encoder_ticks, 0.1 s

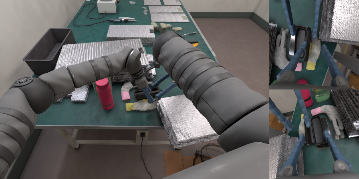R joints 88 -5 126 78 53 127 -16, 527 -295 52, 1 75 -66, 98 -15 -16, 73. L joints 77 -7 -92 65 -110 78 -51, 488 -233 81, -11 -36 -92, -99 15 6, 57. Camera 93 -24 643, 62 -20 -76, -31 -95 0
3051,1991,3479,2930,2655,3491,1861,73,2924,1965,996,2784,799,2930,1471,57

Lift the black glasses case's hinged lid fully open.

3085,2001,3459,2948,2622,3487,1842,74,2952,1962,1007,2766,821,2960,1446,56
